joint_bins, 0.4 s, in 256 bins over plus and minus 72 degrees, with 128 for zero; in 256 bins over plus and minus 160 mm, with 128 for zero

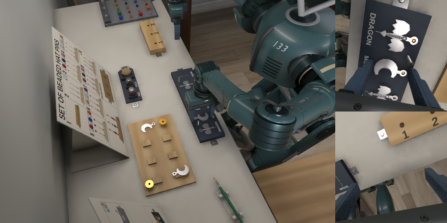R joints 121 74 -101 122 -73 102 -123, 347 -315 132, 0 0 -100, -15 -99 0, 110. L joints 112 27 -111 118 -78 72 -3, 361 70 28, 1 0 -100, 100 3 1, 60. Torso joints 248. Base. Camera 612 661 843, -14 -61 -78, -97 25 -3

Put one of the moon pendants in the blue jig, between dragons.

128 128 128 128 128 128 128 255 133 132 133 127 136 134 124 140 128 128 128 128
